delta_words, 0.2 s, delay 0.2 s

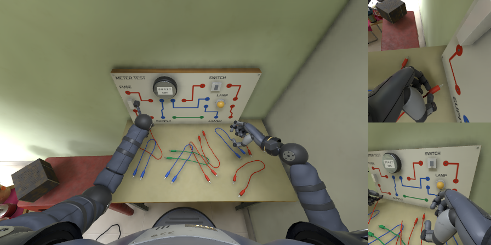R 202 503 324, -67 72 19, 0 -26 97, 17, tips 17 25 106, 17 69 108, 6 44 74, -10 40 66, -22 39 60. L -199 638 469, 34 74 58, 86 -49 12, 2, tips 18 -34 106, 19 -57 108, 6 -44 65, -10 -42 58, -22 -41 52. Base. Head 0 52. Camera 695, 0 78 62, 100 0 0

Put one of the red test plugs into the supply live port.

R right 0 open 1t500500500i499500500m500500499r500500501l500500500 L right 5 down 1 away 26 cw 3 close 2t500497498i501505497m500500499r500499499l500500499 E500500
